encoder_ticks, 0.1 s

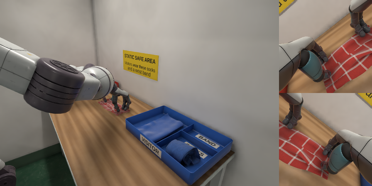R joints 62 35 -81 88 30 -56 61, 729 -95 20, -1 0 -100, 99 10 -1, 22, tips 22 38 152, 30 81 153, 6 82 153. L joints 34 18 -35 88 14 -68 27, 733 89 21, -1 0 -100, -99 12 1, 31, tips 21 -32 153, 30 -83 154, 6 -84 154. Torso joints 570. Base. Camera 294 -886 477, 56 75 -36, 80 -59 1
2749,2446,1125,3054,2389,1405,2747,22,22,38,152,30,81,153,6,82,153,2437,2258,1655,3046,2212,1271,2358,31,21,-32,153,30,-83,154,6,-84,154,570,0,0,2048

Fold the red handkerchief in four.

2749,2448,1125,3055,2391,1408,2744,59,22,16,153,30,99,154,6,99,154,2438,2258,1654,3046,2213,1266,2357,58,21,-15,152,30,-100,153,6,-95,154,570,0,0,2048
